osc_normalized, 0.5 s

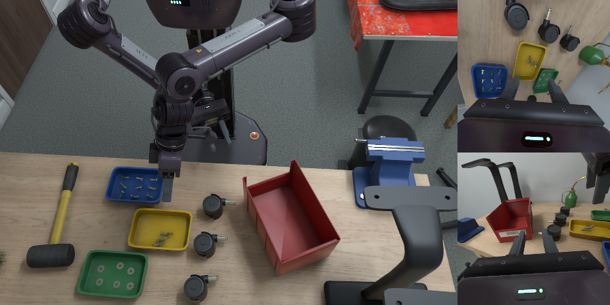R 493 109 123, 89 42 -18, 43 -90 -4, 34. L 658 1 172, 41 -16 -90, 90 21 38, 60. Camera 1050 213 936, -54 -8 -83, -9 100 -4

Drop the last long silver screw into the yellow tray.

done
